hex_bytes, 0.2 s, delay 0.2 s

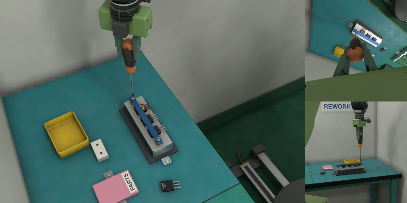R -63 539 607, 0 100 0, 95 0 -31, 31. Base. Camera 769, -1 76 65, 100 1 0

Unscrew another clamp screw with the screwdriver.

8027EF805801802BFEFFF800800800
